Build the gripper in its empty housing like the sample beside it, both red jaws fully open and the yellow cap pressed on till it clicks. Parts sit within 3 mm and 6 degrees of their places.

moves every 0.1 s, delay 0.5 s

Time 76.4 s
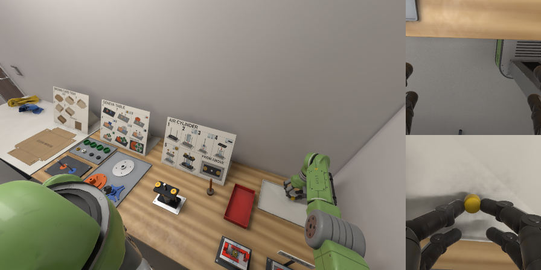C542 R613691348500600500404500528013t518485647i518514647m482522646r482478646e579618279 L409660298500600500592500462126t518574647i518426647m482426647r482574647e464625253

R451488466498476501500
R451488466499476500500
R451488466499477501500
R451488466499477501500
R451487467499476501500
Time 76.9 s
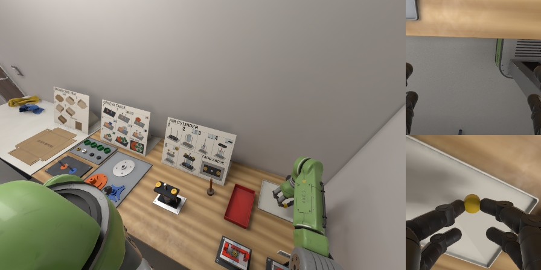C542 R592682333501600501400501492013t518485647i518514647m482522646r482478646e565629260 L409660298500600500592500462126t518574647i518426647m482426647r482574647e465625253

R451488467498476500500
R451488467498476500500
R451489467499476501500
R452490467499477501500e497497473
R453496467499477501500e500502477
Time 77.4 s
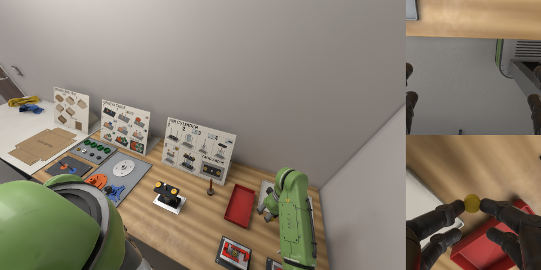C542 R567676316500600501412501453013t518485647i518514647m482522646r482478646e554630241 L409660298500600500592500462126t518574647i518426647m482426647r482574647e465625253

R456504469499479501500
R465519475499483501500
R476530483499488501500
R487530491
R495523497
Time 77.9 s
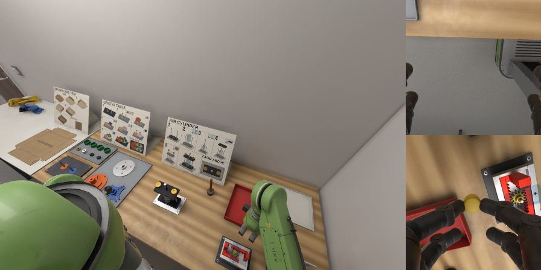C542 R542669299501600501438501421013t518485647i518514647m482522646r482478646e550627224 L409660299500600500592500462126t518574647i518426647m482426647r482574647e465625254

R499512499500499501500
R501505499
R501500499500500500500
hold
hold
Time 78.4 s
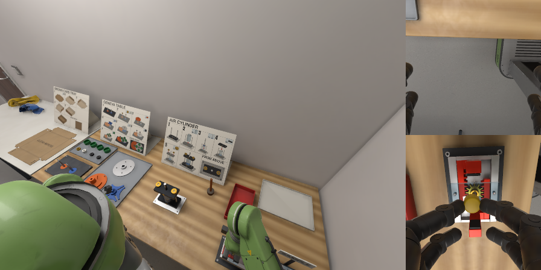C542 R527678288501600500461500408013t518485647i518514647m482522646r482478646e551633217 L409660299500600500592500462126t518574647i518426647m482426647r482574647e465625254

R500500500
hold
R500502499
R499505498
R499507498
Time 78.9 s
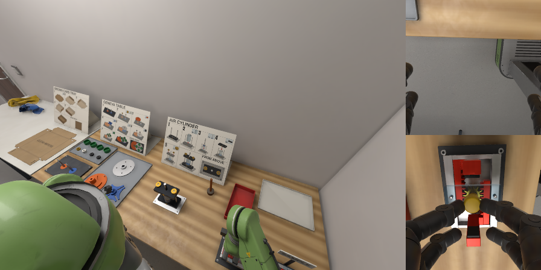C542 R527681288500600500461500408013t518485647i518514647m482522646r482478646e552634217 L409660299500600500592500462126t518574647i518426647m482426647r482574647e465625254

R499507499
R500505500
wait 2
R500500499
hold
Rt500501500i500499500
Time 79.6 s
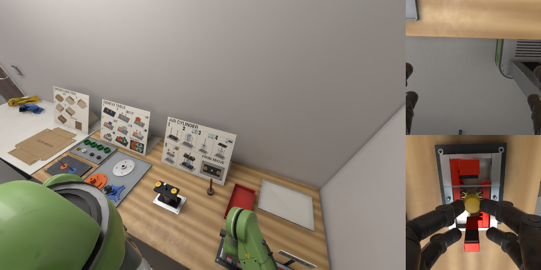C542 R526684288500600500461500408013t518485647i518514647m482522646r482478646e552635217 L409660299500600500592500462126t518574647i518426647m482426647r482574647e465625254

Rt500501500i500500501
R500498500t500499500i500501500m500501500r500499500
R501495500t500499499i500501499m500502500r500498500
R501492500t500498499i500502499m500503500r500497500
R501491499t500497500i500503500m500504500r500496500
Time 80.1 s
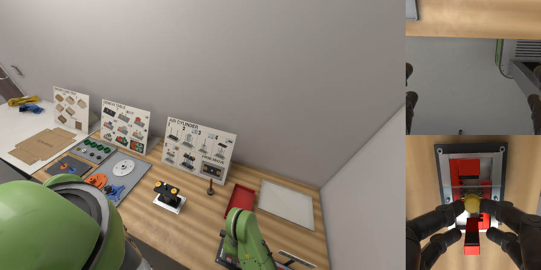C542 R526685288500600500461500408013t518485647i518514647m482522646r482478646e552636216 L409660299500600500592500462126t518574647i518426647m482426647r482574647e465625254

R501493499t500497500i500503500
Rt500496500i500506499m500501500r500499500
Ri500505499m500498500r500502500
R500500500m500496500r500504500
hold
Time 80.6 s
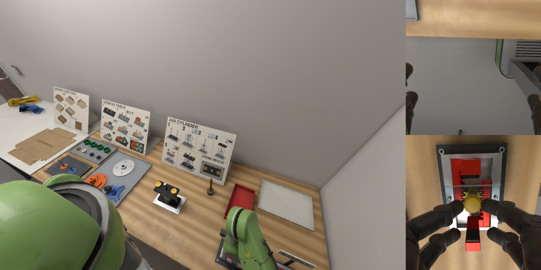C542 R526683288500600500461500408018t518482647i518516647m482524646r482476646e552635217 L409660299500600500592500462126t518574647i518426647m482426647r482574647e465625254

hold
Rt501509500i500491500
Rt501514500
Ri500491500
Rt500507500i500490499
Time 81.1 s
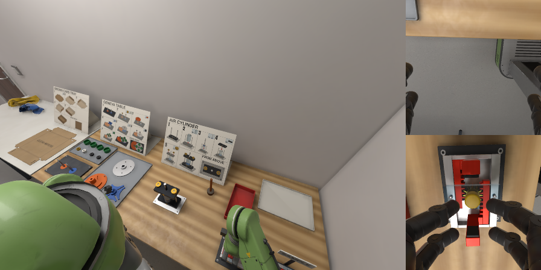C542 R526681288500600500461500408028t518478647i518522647m482525647r482475646e552634217 L409660299500600500592500462126t518574647i518426647m482426647r482574647e465625254

Ri500491499
hold
hold
hold
hold
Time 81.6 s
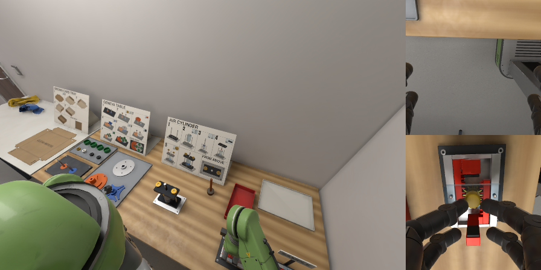C542 R526681288500600500461500408010t519489647i518515647m482523646r482478646e552634217 L409660299500600500592500462126t518574647i518426647m482426647r482574647e465625254

hold
hold
hold
R501500500
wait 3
R500502499
R500505499
R500506499
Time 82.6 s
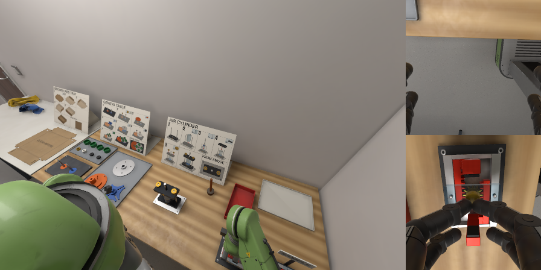C542 R526681288500600500461500408000t519491647i518507646m482523646r482478646e552634217 L409660299500600500592500462126t518574647i518426647m482426647r482574647e465625254

R501507499
R501509500t500501499
R501510500
hold
Rt499502500i500499502
Rt499502501i500497502
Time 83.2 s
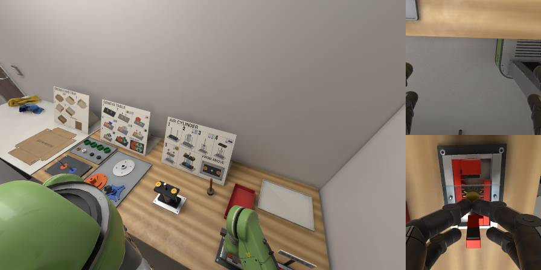C542 R526682288500600500461500408000t519492647i518506645m482523646r482478646e552635217 L409660299500600500592500462126t518574647i518426647m482426647r482574647e465625254

Ri500495501
Rt500500501i500500501
R501507499t500500499i500500499
R501503500t500499499m500501500r500499500
R501500499t500498500i500502500m500502500r500498500
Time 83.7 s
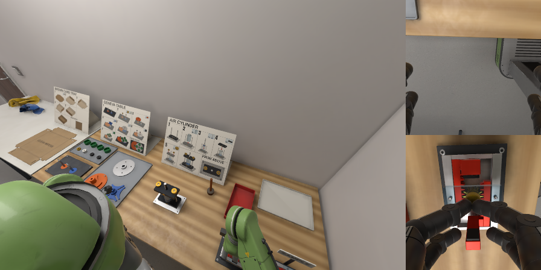C542 R527683289501600500461501408000t518492646i518506644m482523646r482478646e552635218 L409660299500600500592500462126t518574647i518426647m482426647r482574647e465625254

R501496499t500497500i500502500m500503500r500497500
Rt500496500i500503500m500503500r500497500
Rt500491500i500509501m500506500r500494500
R500502499t500489500i500512502
R499505500i500511502m500502500r500497500
R499508500t500495500i500508501m500499500r500501500
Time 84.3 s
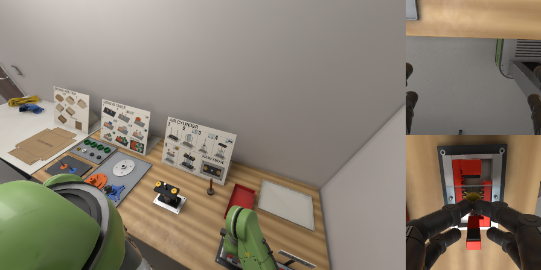C542 R527683288501600500461500408000t518492646i518507644m482523647r482477646e552635217 L409660299500600500592500462126t518574647i518426647m482426647r482574647e465625254

R499508499m500497500r500503500
Rm500496500r500504500
Rm500495500r500505500
Rr500504500
Rm500497500
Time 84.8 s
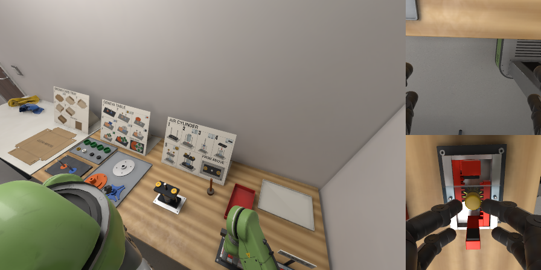C542 R526683288500600500461500408022t518480646i518518646m482529647r482471646e552635217 L409660299500600500592500462126t518574647i518426647m482426647r482574647e465625254

Rt500502501i500499500
hold
hold
Rt500503500i500499500
Rt500503500i500499500
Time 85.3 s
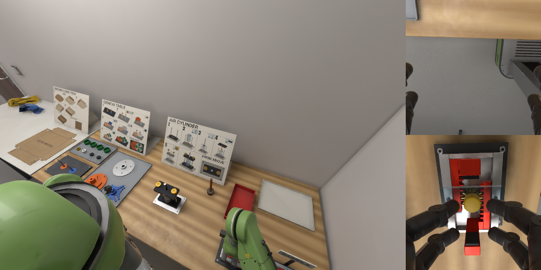C542 R526685288500600500461500408028t518478646i518522646m482524647r482476646e552636217 L409660299500600500592500462126t518574647i518426647m482426647r482574647e465625254

Rt500503500i500499500
Rt500503499i500499500
Rt500504499i500499500
Ri500499500
Ri500499500
Rt500503500i500499500
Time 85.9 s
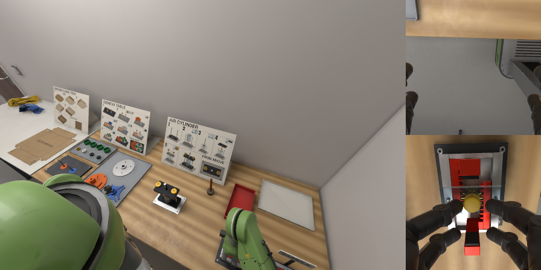C542 R526685288500600500461500408022t518482647i518521646m482523647r482477646e552636217 L409660299500600500592500462126t518574647i518426647m482426647r482574647e465625254

R500500499i500499500
Rt500503500i500499500
Rt500503499i500499500
R500498499t500504498i500499500
R500497499i500499500
Ri500499500
Rt500504498i500499500
Rt500504498i500499500
Ri500499500
Rt500493500i500504501m500499500r500502500
R500499498t500486500i500510501m500504500r500496500
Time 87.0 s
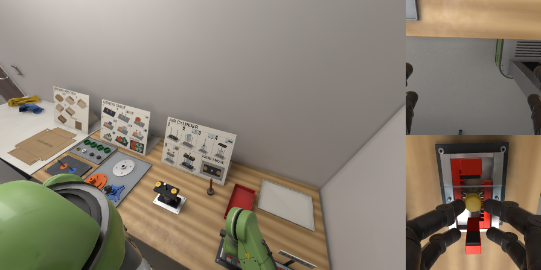C542 R526685288500600500461500408017t518485647i518518646m482523647r482477646e552636217 L409660298500600500592500462126t518574647i518426647m482426647r482574647e465625253

Rt500478499i500515500m500510500r500490500
Rt500486500i500513500m500510500
Rt500494500
Rt500501501
hold
Rm500501500r500499500
R500499500
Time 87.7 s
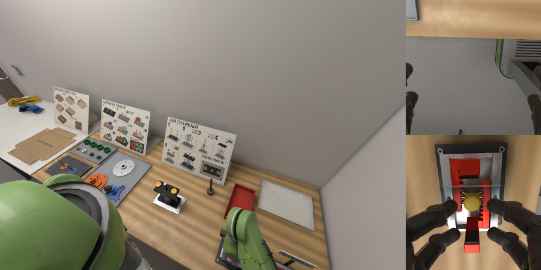C542 R526684288500600500461500408037t518472646i518525647m482526647r482474646e552636217 L409660299500600500592500462126t518574647i518426647m482426647r482574647e465625254

R500494500
R500487499
R501479499
R501474500
R500470500
R500470499
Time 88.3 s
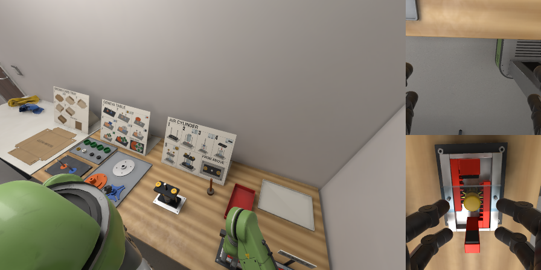C542 R526684288500600500461500408050t518467647i518533647m482533647r482467646e552636217 L409660299500600500592500462126t518574647i518426647m482426647r482574647e465625254

R500475499
R500482500
R500491500
hold
hold
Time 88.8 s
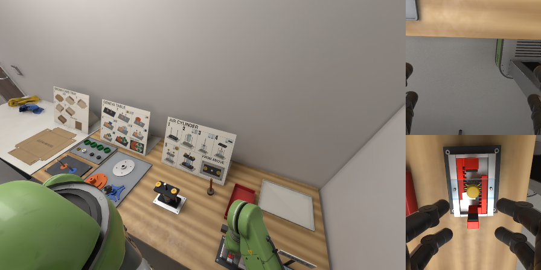C542 R526672288500600500461500408050t518467647i518533647m482533647r482467646e551631218 L409660299500600500592500462126t518574647i518426647m482426647r482574647e465625254

hold
hold
hold
hold
hold
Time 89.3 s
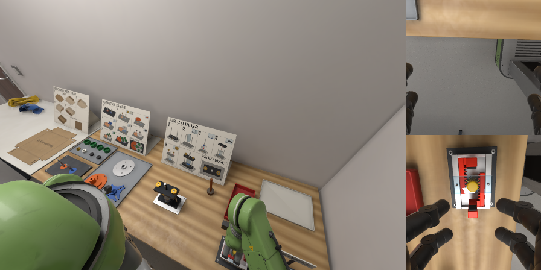C542 R526665288500600500461500408050t518467647i518533647m482533647r482467646e551626219 L409660299500600500592500462126t518574647i518426647m482426647r482574647e465625254

hold
hold
hold
hold
hold
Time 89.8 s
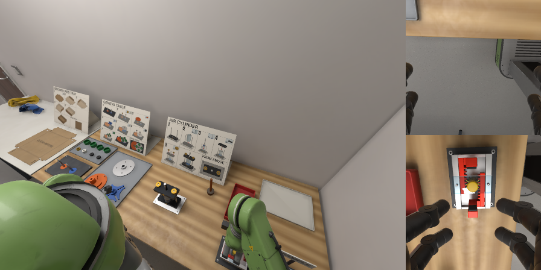C542 R526665288500600500461500408050t518467647i518533647m482533647r482467646e551626219 L409660299500600500592500462126t518574647i518426647m482426647r482574647e465625254

done
